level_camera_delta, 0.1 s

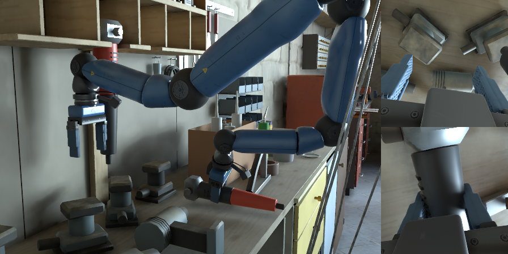R 94 421 1292, -6 90 44, 42 -38 82, 54. L -280 216 1050, 0 100 0, 46 0 89, 94. Camera 475, 0 15 99, 100 0 0

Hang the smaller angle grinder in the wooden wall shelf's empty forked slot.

R500486498501500500490 L501500499500500500500
